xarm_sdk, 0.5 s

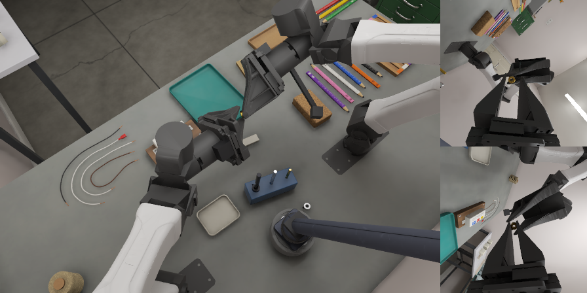R 230 -51 1000, 8 96 -28, -53 28 80, 12. L 240 -31 1000, 3 -99 -12, 61 -8 79, 28. Camera -17 199 1557, 36 -25 -90, -62 -78 -3
right.set_servo_cartesian([230.0, -51.0, 1000.2, 109.0, 31.8, -174.4])
right.set_gripper_position(135)
left.set_servo_cartesian([240.0, -30.8, 999.8, 98.5, 37.2, 6.7])
left.set_gripper_position(316)

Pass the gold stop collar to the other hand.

right.set_servo_cartesian([231.0, -51.8, 999.4, 109.2, 31.7, -174.6])
right.set_gripper_position(93)
left.set_servo_cartesian([239.3, -30.7, 996.4, 99.3, 37.9, 7.5])
left.set_gripper_position(106)
